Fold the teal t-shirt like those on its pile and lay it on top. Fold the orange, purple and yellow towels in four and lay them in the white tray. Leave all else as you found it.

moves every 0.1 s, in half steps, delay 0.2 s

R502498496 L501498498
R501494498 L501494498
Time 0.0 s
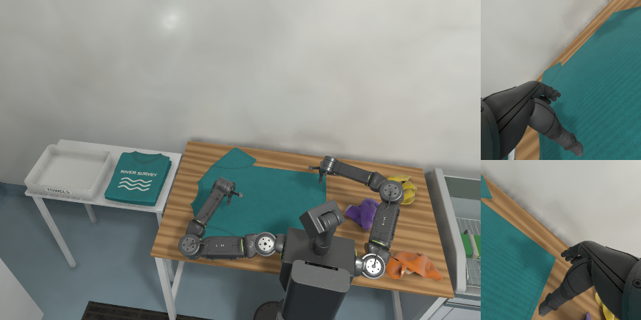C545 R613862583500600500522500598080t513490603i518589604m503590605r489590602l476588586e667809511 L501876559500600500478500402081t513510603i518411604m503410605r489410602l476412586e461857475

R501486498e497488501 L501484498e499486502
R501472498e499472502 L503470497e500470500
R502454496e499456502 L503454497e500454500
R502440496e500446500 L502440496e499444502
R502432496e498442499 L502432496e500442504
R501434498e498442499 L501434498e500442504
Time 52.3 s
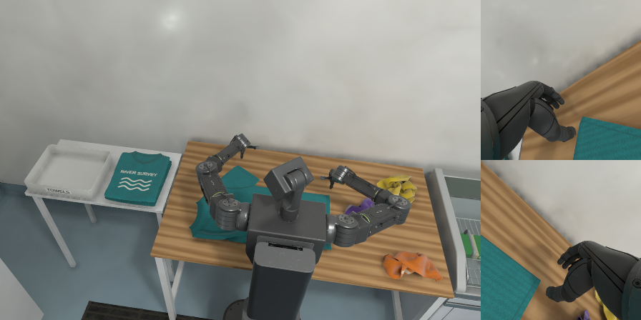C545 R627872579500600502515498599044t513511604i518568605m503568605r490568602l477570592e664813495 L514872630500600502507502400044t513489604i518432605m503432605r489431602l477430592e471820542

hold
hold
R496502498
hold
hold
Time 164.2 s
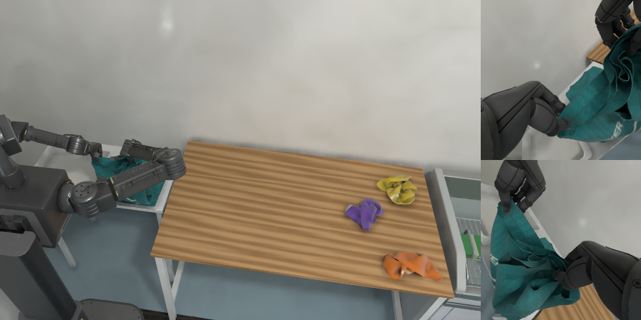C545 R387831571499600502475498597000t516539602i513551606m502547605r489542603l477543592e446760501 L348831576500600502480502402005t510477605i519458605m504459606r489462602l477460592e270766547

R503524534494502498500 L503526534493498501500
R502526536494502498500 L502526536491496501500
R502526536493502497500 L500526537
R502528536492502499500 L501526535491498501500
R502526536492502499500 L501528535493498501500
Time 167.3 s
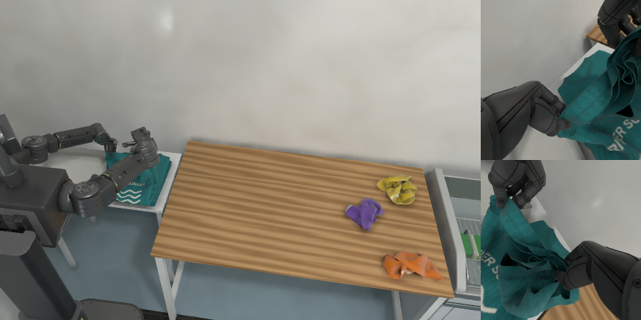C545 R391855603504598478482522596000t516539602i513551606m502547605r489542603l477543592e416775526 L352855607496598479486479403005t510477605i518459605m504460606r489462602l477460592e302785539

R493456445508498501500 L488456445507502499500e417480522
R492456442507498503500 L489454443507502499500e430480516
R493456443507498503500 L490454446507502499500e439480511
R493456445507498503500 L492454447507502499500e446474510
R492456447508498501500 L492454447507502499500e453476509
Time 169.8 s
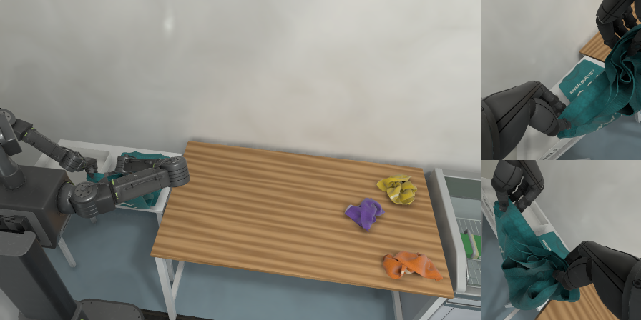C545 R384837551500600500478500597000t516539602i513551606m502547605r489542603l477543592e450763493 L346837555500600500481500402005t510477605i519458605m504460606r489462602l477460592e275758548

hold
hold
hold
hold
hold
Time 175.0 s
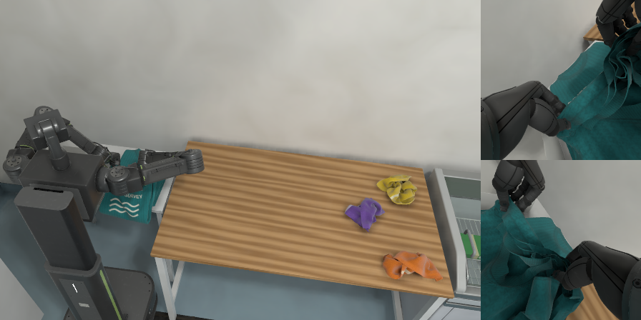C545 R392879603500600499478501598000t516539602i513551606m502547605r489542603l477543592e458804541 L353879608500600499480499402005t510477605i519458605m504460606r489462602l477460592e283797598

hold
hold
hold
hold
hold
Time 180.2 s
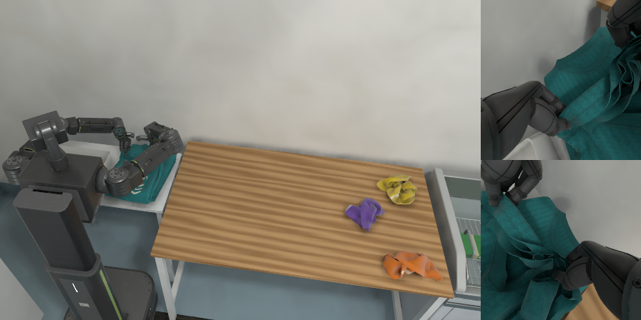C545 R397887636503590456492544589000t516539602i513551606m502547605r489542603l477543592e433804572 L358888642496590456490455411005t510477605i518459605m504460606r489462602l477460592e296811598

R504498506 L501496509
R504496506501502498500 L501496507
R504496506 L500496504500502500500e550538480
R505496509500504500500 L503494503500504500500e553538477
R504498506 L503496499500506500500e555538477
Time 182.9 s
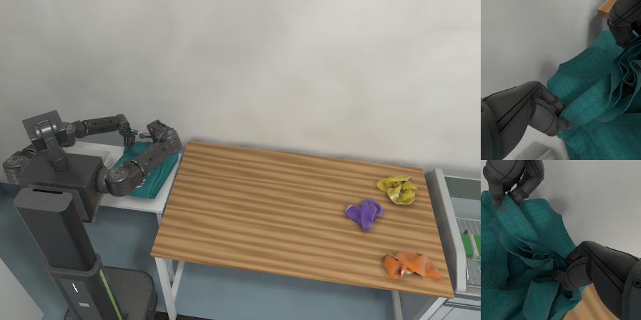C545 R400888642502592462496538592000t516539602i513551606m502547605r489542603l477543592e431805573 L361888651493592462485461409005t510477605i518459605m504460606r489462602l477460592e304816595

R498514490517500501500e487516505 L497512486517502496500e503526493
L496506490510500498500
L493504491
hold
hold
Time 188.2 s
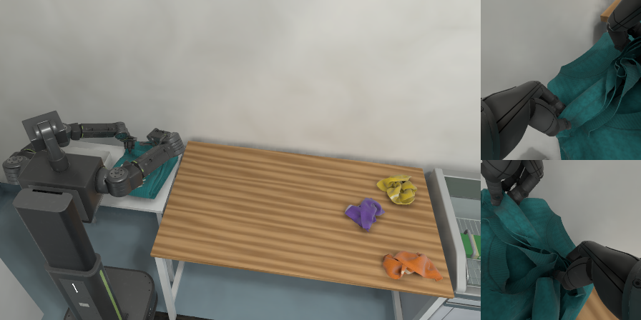C545 R399894642501597475495525597000t517539602i513551606m504547605r489542603l477543592e434807571 L361892651496597476484475404005t510477605i518459605m504460606r489462602l477460592e298818596

Rt497524487l500499500
R497502492r500499500
Rm500491495
Rt496525486
Rm500490495
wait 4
R496502490 L491504485
R494502484501498498500 L490504478500498500500
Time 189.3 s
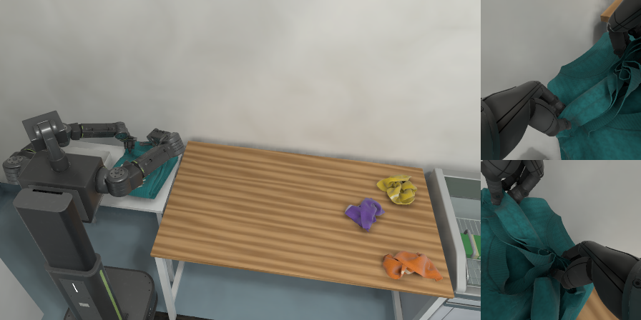C545 R399895642501597475495525597000t522538602i523551607m504546605r489541603l477542592e434807571 L361892651496597476485475404005t510477605i518459605m504460606r489462602l477460592e298818596

R492502482501496498500 L487504475500496500500
R491502479 L486506472
R490502478500496500500 L486506472500496500500
R490502476500496500500 L486506470500496500500
R490502476500494500500 L486506472500494500500
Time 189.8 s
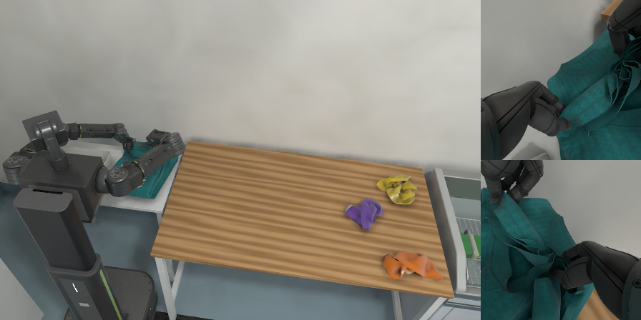C545 R399895641502597476494524597000t522538602i523551607m504546605r489541603l477542592e435806570 L360892648496597476486476404005t510477605i518459605m504460606r489462602l477460592e295817597

R492502477 L486506472
R491504479498496499500 L486506472500494500500
R491504479499496497500 L486506472
R491504479499496497500 L486506472500496500500
R492502477501496498500 L487506473498496499500
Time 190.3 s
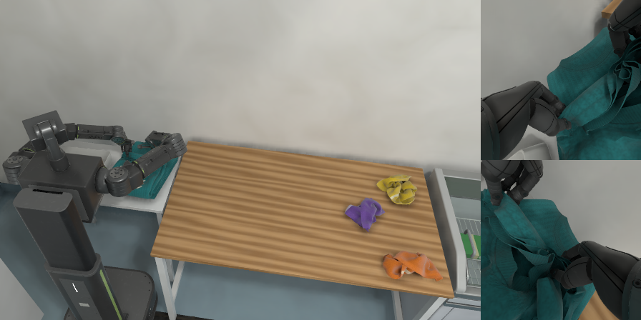C545 R397895638502597476491525596000t522538602i523551607m504546605r489541603l477542592e436806569 L359893644497597476489476403005t510477605i518459605m504460606r489462602l477460592e292817597

R492504477500496500500 L487506473498496499500
R492504477500496500500 L487506473499494502500
R491504479498494499500 L486508472499494502500
R491504479 L487508473
hold
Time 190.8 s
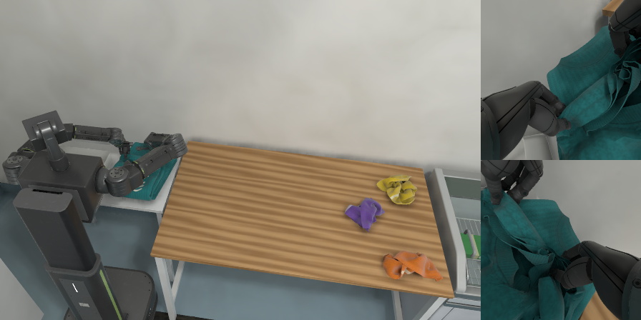C545 R396895635503597476488524596000t522538602i523551607m504546605r489541603l477542592e437806568 L357893640498597476492476403005t510477605i518459605m504460606r489462602l477460592e288817597

hold
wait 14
R499508491 L495510491
R499510491 L495514491e519510495
R498510490 Le521510496
hold
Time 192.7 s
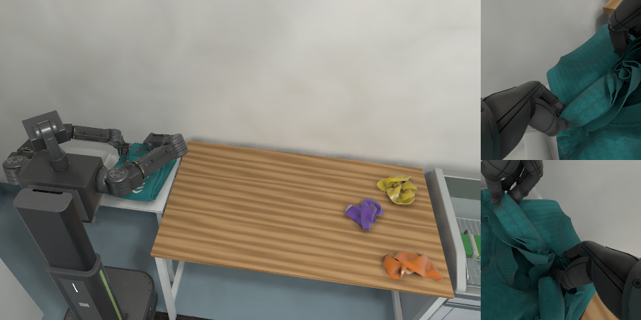C545 R395895633503597475486525596000t522538602i523551607m504546605r489541603l477542592e438806568 L356893638498597476493476403005t510477605i518459605m504460606r489462602l477460592e287817598

hold
hold
R496510488 L493512486500498500500
R494510482498498499500e481512514 L491512481
R493510480e481510514 L488512478
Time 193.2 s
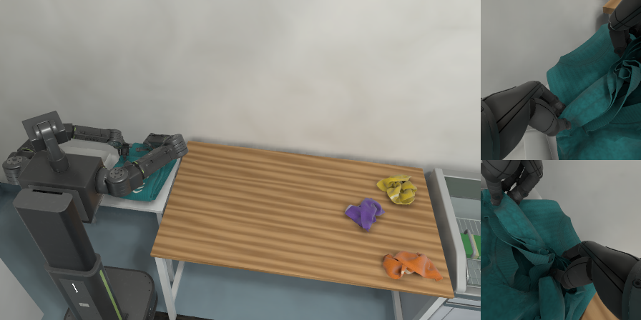C545 R395895633503597476486524596000t522538602i523551607m504546605r489541603l477542592e438806568 L356893638498597476493476403005t510477605i518459605m504460606r489462602l477460592e288816598

R492510477499496497500 L488512476498498499500
R492510477 L487512475498496499500
R493510475 L488512476
R493510475498498499500 L489512474
R492510477498498499500 L489512474499498502500
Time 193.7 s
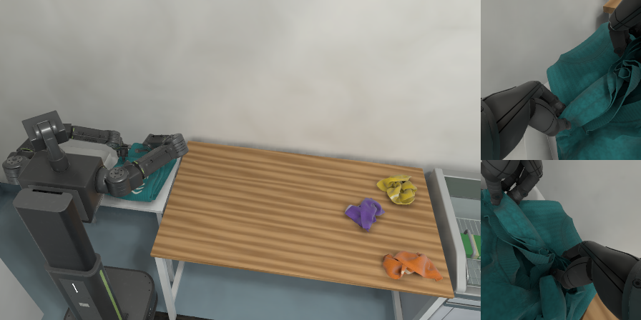C545 R394895631504597476485524596000t522538602i523551607m504546605r489541603l477542592e438805568 L355893636499597476495476403005t510477605i518459605m504460606r489462602l477460592e286816598

R492510477 L487512473
R492510477498496499500 L489512474499496502500
R493510475 L488512476
R493510475 L488512476
R493510475498498499500 L487512475498498499500
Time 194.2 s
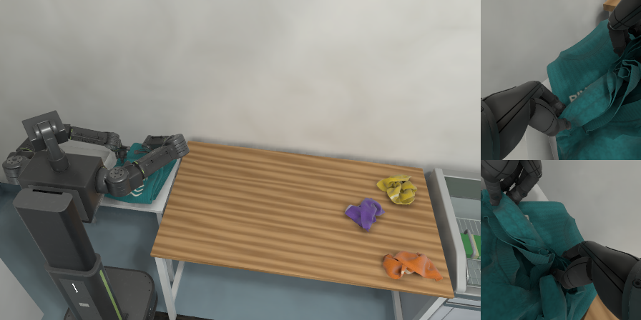C545 R393895629504597476483524596000t522538602i523551607m504546605r489541603l477542592e439805567 L354893633499597477496477403005t510477605i518459605m504460606r489462602l477460592e284815598

R492510477 L489512474498498499500
hold
R496510483499498497500
L494512489
R498510488
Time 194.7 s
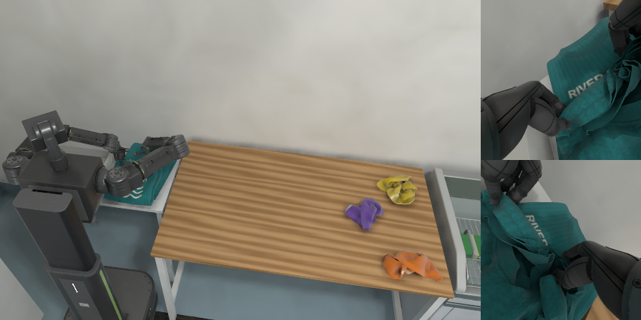C545 R392895627504597477482524596000t522538602i523551607m504546605r489541603l477542592e440805566 L353893630500597476497476403005t510477605i518459605m504460606r489462602l477460592e282816598

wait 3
R499502487 L496506490
R498494484500500500500 L496498490502502501500
R498486484503500499500 L496492490504502502500
R497480486504502500500 L496488490504502500500
R497476486504502500500 L498484490504502500500
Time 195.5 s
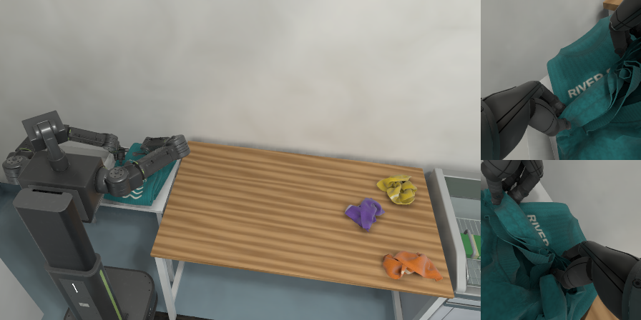C545 R392895626504597477482524595000t522538602i523551607m504546605r489541603l477542592e440805565 L353893629500597476497476403005t510477605i518459605m504460606r489462602l477460592e282815598

R497476486504502500500e492490508 L498482490504504500500
R497476486504500500500 L499482493504504500500
R497478486504500500500 L499480493506504500500
R497478486504500502500 L498480495506504500500
R497476486506502500500 L499478493506504500500
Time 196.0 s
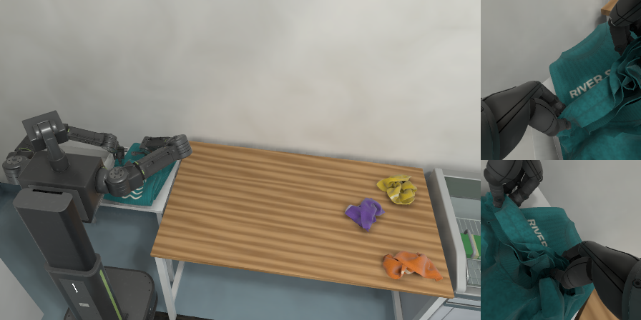C545 R392890624504598480483520596000t522538602i523551607m504546605r489541603l477542592e443802563 L353889628499598480495480402005t510477605i518459605m504460606r489462602l477460592e280814598

R498466480508504501500 L498470488507504499500
R498458473511504500500 L497458481512506498500e495480502
R496450468513506501500 L497448475513506499500e497472503
R497446466514506502500 L496444472515508500500e498458504
R497446466514506502500 L496444472516508498500e503450503
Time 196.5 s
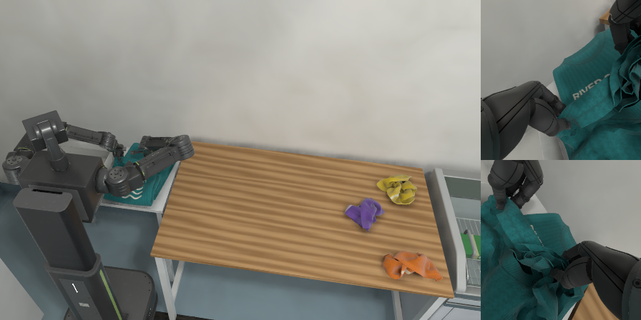C545 R391883622503599485484515598000t522538602i523551607m504546605r489541603l477542592e446800559 L353884627499599485492485402005t510477605i518459605m504460606r489462602l477460592e278810598

R497446466514506502500 L496446472516508498500e500452504
R497446466514506502500 L496446472514508497500e500448500
R496448468514506502500 L496448474513506499500e503448499
R496464474 L495462481e507460499
hold
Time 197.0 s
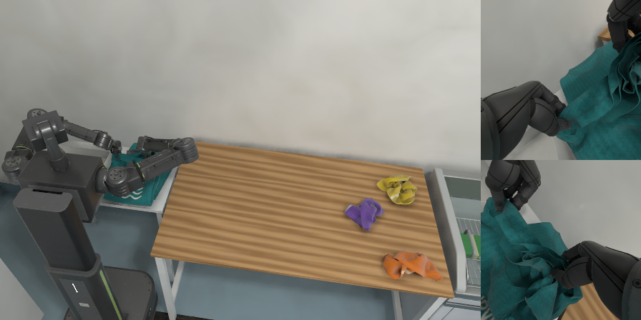C545 R391872616501600496488504599000t522538602i523551607m504546605r489541603l477542592e452797552 L353872623500600496486496401005t510477605i518459605m504460606r489462602l477460592e277799599

R497494492
hold
hold
hold
hold
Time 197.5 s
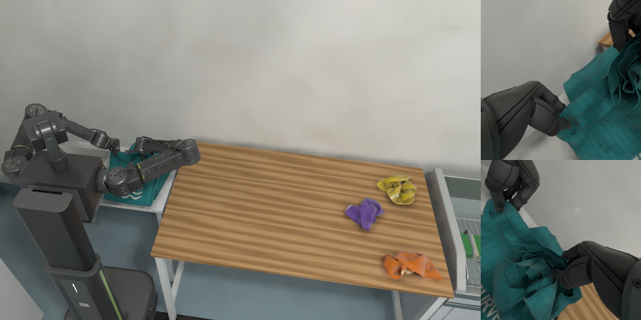C545 R391867614500600500490500600000t522538602i523551607m504546605r489541603l477542592e454796549 L352867621500600500484500401005t511477605i518459605m504460606r489462602l477460592e277793599

hold
R496504494 L496502494
hold
hold
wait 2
B499500500
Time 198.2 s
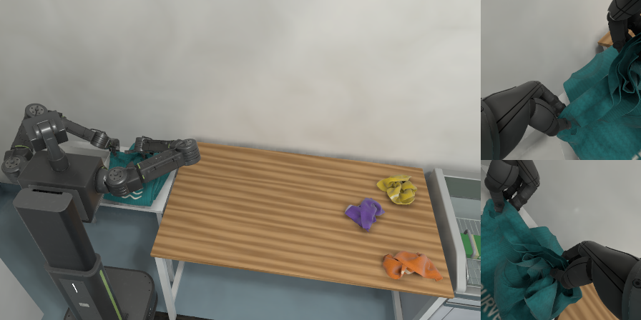C545 R391867614500600500490500600000t522538602i523551607m504546605r489541603l477542592e454796549 L352867621500600500484500401005t511477605i518459605m504460606r489462602l477460592e277793599

B490500500
B475500500
B460500500
R496494483 B450500501
B439499503
L494512510500500500500 B441497504
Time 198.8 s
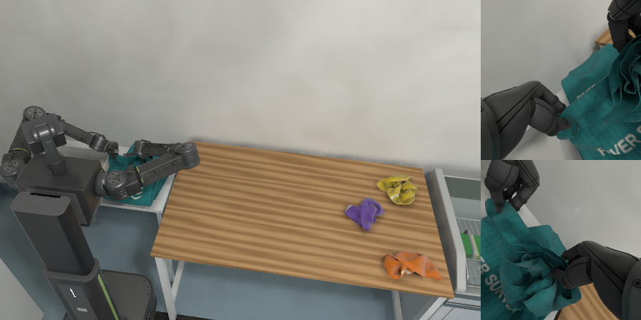C545 R390867605500600500491500600000t522538602i523551607m504546605r489541603l477542592e453796540 L352867613500600500484500401005t511477605i518459605m504460606r489462602l477460592e276793591

R503510514500500500500 L503510514 B456499500
B472500499
B489501499
hold
hold
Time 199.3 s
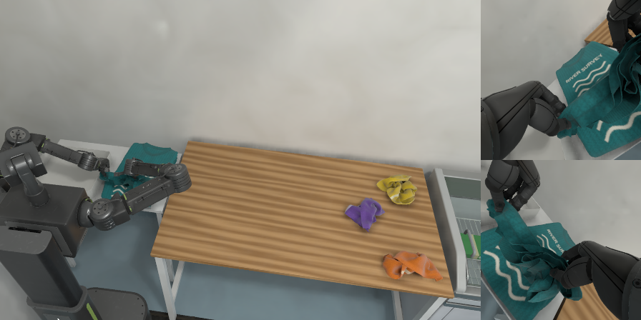C545 R386867577500600501490500599000t522538602i523551607m504546605r489541603l477542592e448797517 L347867584500600500485500401005t511477605i518459605m504460606r489462602l477460592e273795563

hold
R499498491
hold
hold
hold
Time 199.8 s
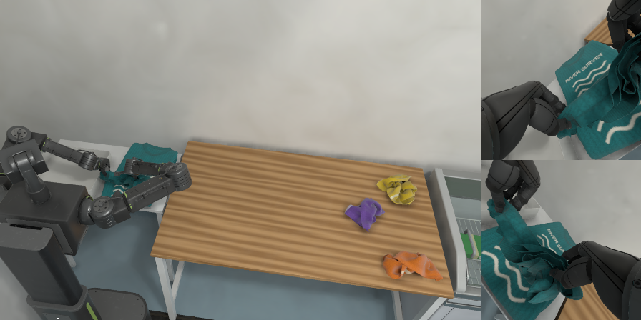C545 R386867579500600500490500599000t522538602i523551607m504546605r489541603l477542592e448797517 L347867586500600500484500401005t511477605i518459605m504460606r489462602l477460592e273795564

hold
hold
hold
hold
hold
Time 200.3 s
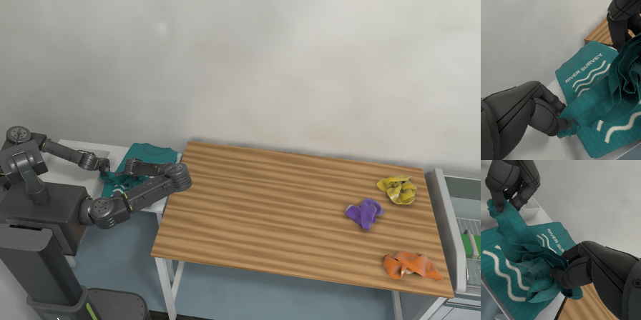C545 R386867579500600500490500599000t522538602i523551607m504546605r489541603l477542592e448797516 L347867586500600500484500401005t511477605i518459605m504460606r489462602l477460592e273795564

R499478497504500500500 L499478497504500500500e503468497
R499456497506500500500 L499456497507502499500e505446493
R500436496511502500500 L499436497510502498500e498434490
R499430493511502500500 L500430496512502498500e501432487
R499428493513502501500 L500428496512502498500e502426484
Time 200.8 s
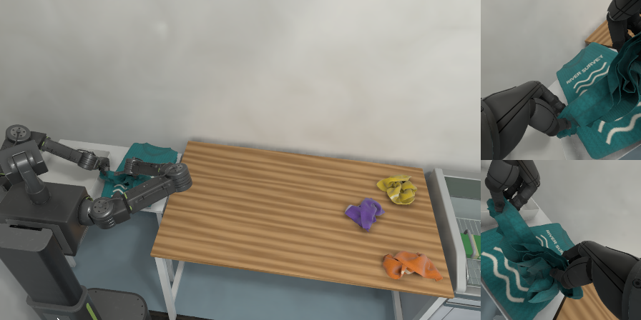C545 R386864579500600502490498599000t522538602i523551607m504546605r489541603l477542592e448796515 L347864586500600502484502401005t511477605i518459605m504460606r489462602l477460592e273791563

R500428496511502500500 L500428496512504498500e499430482
R500428496511502500500 L499428497512502498500e492440482
R500428496511502500500 L499428497512502498500e492448482
R498428495513502501500 L499428497512502498500e492442477
R498428495513502501500 L500428496512504496500e496432472
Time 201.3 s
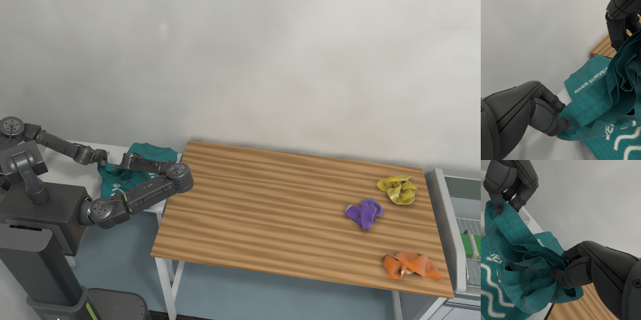C545 R386850578500600510491490599000t522538602i523551607m504546605r489541603l477542592e451791511 L348850586502600509482510402005t511476605i518459605m504460606r489462602l477460592e273778560

R498430495513500501500 L500428496512504496500e494436472
R500428496511502500500 L499428497512502498500e492446473
R500428496511502500500 L499428497512502498500e488456476
R498428495510502502500 L499428497512502498500e486462477
R498428495512502503500 L499428497512502498500e483464478
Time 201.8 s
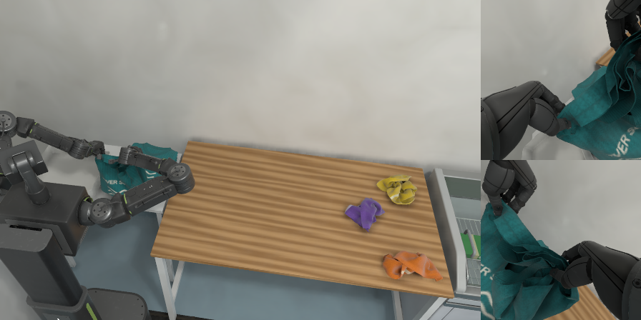C545 R386835578499598518492482598000t522538602i523551607m504546605r489541603l477542592e452787506 L348835586504598518481518404005t511476605i518459605m504460607r489462602l477460592e272766555

R500432496511502500500 L499432497512502498500e486466477
R500452496509500499500 L499452497
L499474497
hold
R498498499 L498498499501500498500
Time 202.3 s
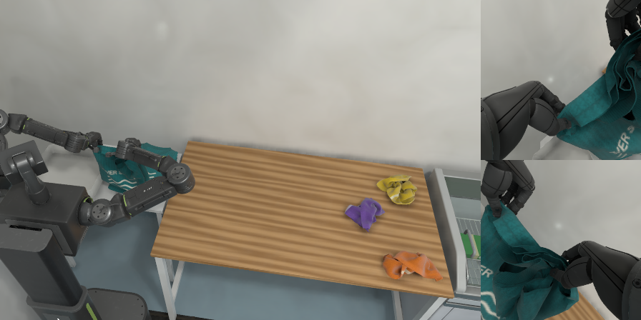C545 R386821578498597525494475597000t522538602i523551607m504546605r489541603l477542592e453783503 L348821586505597525479525405005t511476605i518459605m504459607r489462602l477460592e270759551

hold
hold
hold
hold
R496500498 L496502498
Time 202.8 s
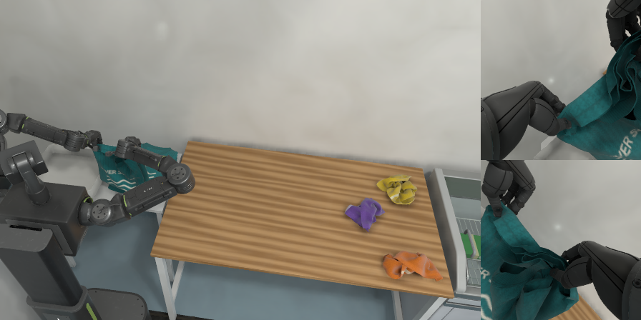C545 R387820578499597526493474596000t522538602i523551607m504546605r489541603l477542592e453783502 L348819586505597525479526406005t511476605i518459605m504459607r489462602l477460592e269758551

R496500500
hold
hold
hold
hold
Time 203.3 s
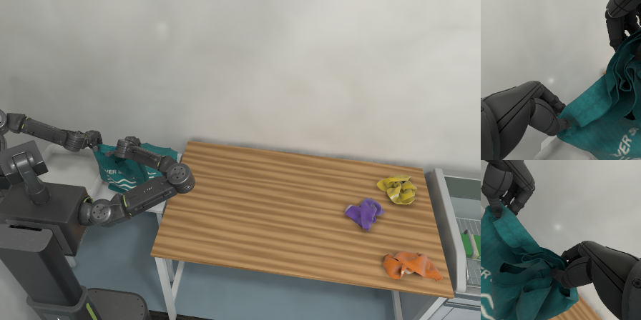C545 R386819578499597526493474596000t522538602i523551607m504546605r489541603l477542592e453782503 L348820586505597525479526406005t511476605i518459605m504459607r489462602l477460592e269759551

hold
hold
hold
hold
R502502512 L502502512
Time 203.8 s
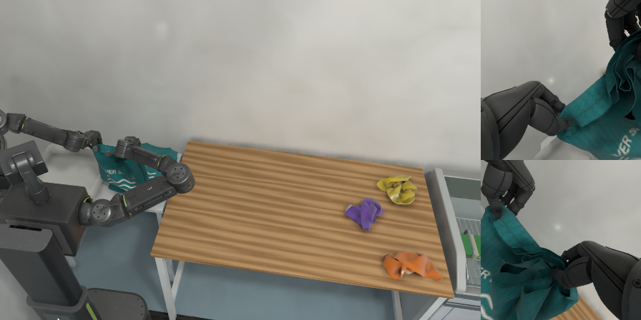C545 R386819578499597526493474596000t522538602i523551607m504546605r489541603l477542592e453782503 L348820586505597525479526406005t511476605i518459605m504459607r489462602l477460592e269759551

R507504525 L506504526
R511506535500502500500 L510506539
R512508540 L511508541
R511506541 L513506542
R511506541 L511506541
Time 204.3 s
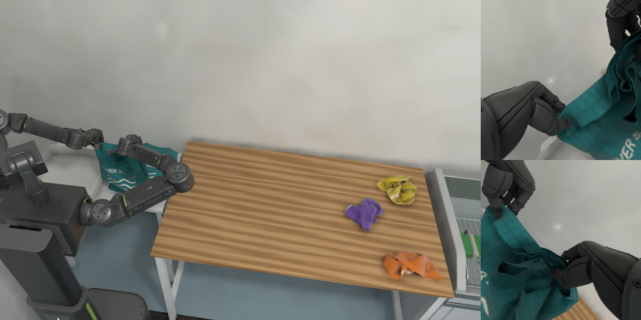C545 R388820582499597526494474596000t522538602i523551607m504546605r489541603l477542592e452783504 L350820591505597525479526406005t511476605i518459605m504459607r489462602l477460592e270760552

R510506539 L511506541503502499500e514510508
R511508537 L509508541e514510508
R506514526 L506514528
R503522514 L503522514
R498528504 L498528504
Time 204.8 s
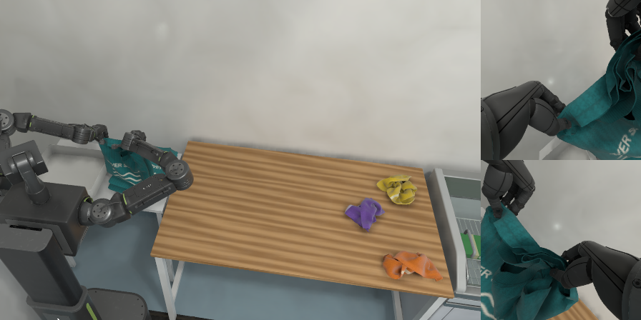C545 R390821591499597526494474596000t522538602i523551607m504546605r489541603l477542592e451783507 L352822599506597525479526406005t511476605i518459605m504459607r489462602l477460592e273763554

R498528499 L499528502500500500500
R501522509498500499500 L502522512497500501500
R505516524496500500500e489492517 L505514524496500500500
R507510535492500499500 L508510534493500501500
R509506541491500501500 L508508538491500501500
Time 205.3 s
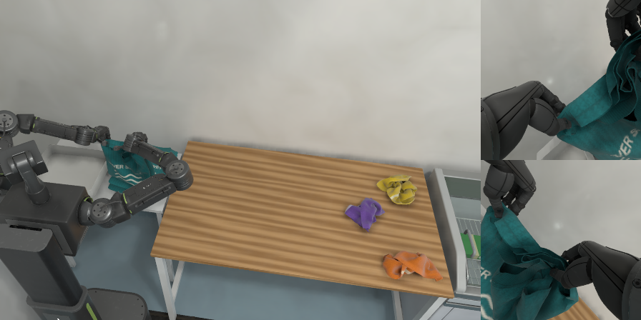C545 R391826593499597525494475597000t522538602i523551607m504546605r489541603l477542592e450785509 L353826602505597525478525406005t511476605i518459605m504459607r489462602l477460592e274766556

R508506538492502499500 L508508538493500501500
R508508534494500500500 L507508535493500501500e519510506
R507510531494500500500 L506510533
R507510531 L507510531496500500500
R506510533496500500500 L506510533496500500500
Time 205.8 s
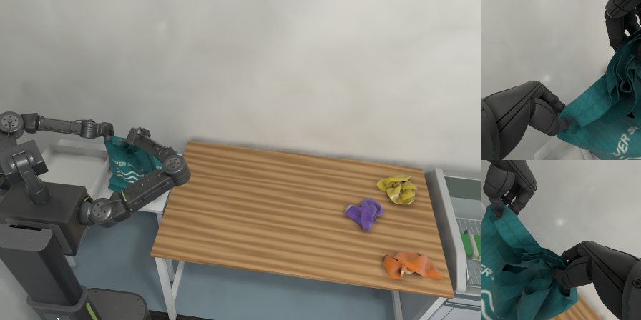C545 R393828601499598519494481598000t522538602i523551607m504546605r489541603l477542592e447783514 L355828610504598519478519404005t511476605i518459605m504460607r489462602l477460592e277769557

R508510534494500500500 L506510533494500500500
R508512534 L506512533494500500500
R508514534494500498500 L508514534495500502500
R506516533494500498500 L506518533495500502500
R506518533494500500500 L508518534496500500500
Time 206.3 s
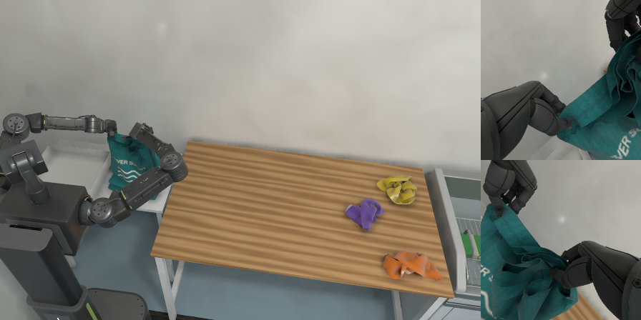C545 R395830608499599515494485599000t522538602i523551607m504546605r489541603l477542592e444784518 L357830617503599514478515404005t511476605i518459605m504460607r489462602l477460592e281772559

R506518533494500500500 L508518534496500500500
R506516533 L506516533496500500500
R503510523 L502512520
L501506509
hold
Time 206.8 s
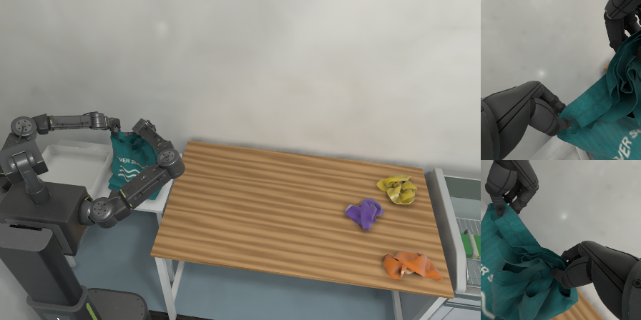C545 R397834615499599510494490599000t522538602i523551607m504546605r489541603l477542592e441785523 L359834624502599510478510403005t511476605i518459605m504460607r489462602l477460592e286778560

hold
R497500497
hold
hold
R497500497498500499500
R499500493 L496500494 B502500500
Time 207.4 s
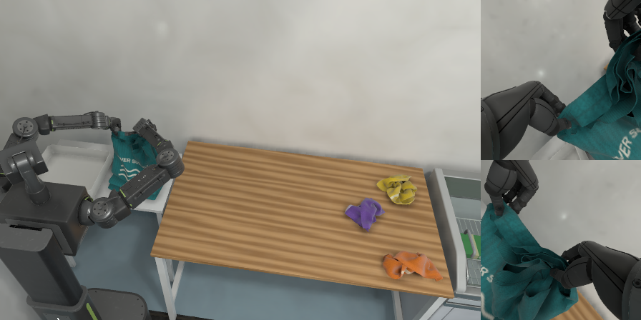C545 R397834616499599511494489599000t522538602i523551607m504546605r489541603l477542592e440785524 L359834625502599510478510403005t511476605i518459605m504460607r489462602l477460592e287779561

R498500490 L496500490 B503500500
R496502488 L495500487e499490497 B504500500
R495502485 L495502485 B506500500
R496500479e503490493 L495500481 B508500500
R495500476 L495500476 B509500500
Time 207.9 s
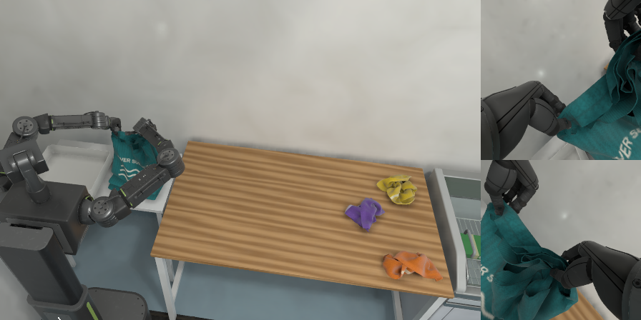C545 R397834616499600510494490599000t522538602i523551607m504546605r489541603l477542592e440785525 L359834625502599510478510403005t511476605i518459605m504460607r489462602l477460592e287779562

R494500472 L492500473 B509500500
R492500468 L492500468 B511500500
R491500464 L491500464 B512500500
R494502463 L494500463 B513500500
R493502460 L493502460 B514500500
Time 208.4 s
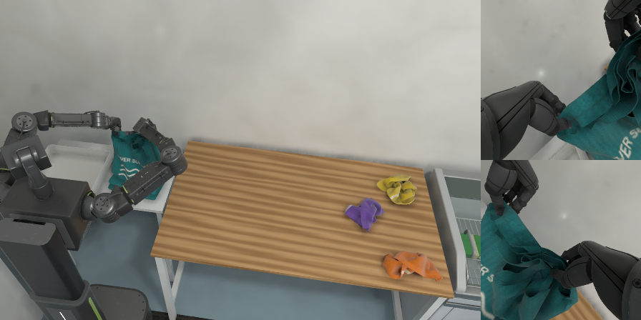C545 R397834616499599510494490599000t522538602i523551607m504546605r489541603l477542592e443784527 L359834625502599510478511403005t511476605i518459605m504460607r489462602l477460592e285776566

R492500458 L492500458e490480494 B515500500
R492500456 L492502456 B515500500
R491500455 L491500455 B515499500
R491500453 L491500453 B516499500
R492500451 L492500451 B517500500
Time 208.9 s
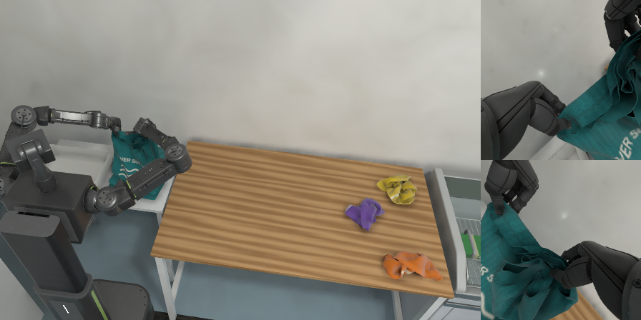C545 R397834616499599510494490599000t522538602i523551607m504546605r489541603l477542592e447784531 L359834625502599510478511403005t511476605i518459605m504460607r489462602l477460592e283773573

R492502451 L492500451 B517500500
R490502452 L490502452 B516500500
R490500452e511496479 L490500452 B516500500
R492500451e512494477 L490500450 B516500500
R491500453 L491500453 B516500500
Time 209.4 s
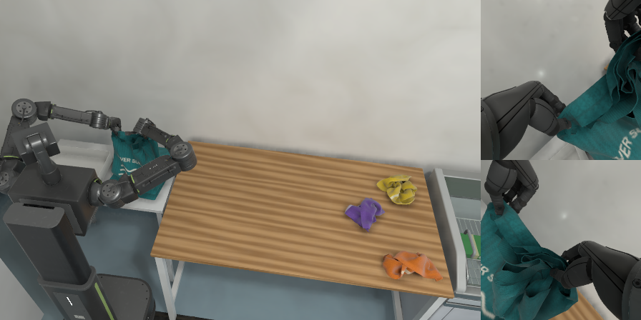C545 R397834616500599510494490599000t522538602i523551607m504546605r489541603l477542592e452785534 L359834625502599510478511403005t511476605i518459605m504460607r489462602l477460592e282770580

R491500453 L491500455e499484493 B514500500
R487496447 L489496448 B513500500
R487490438 L487490438 B513500500
R489490439 L489490439 B513500500
R494496452 L494494452 B512500500
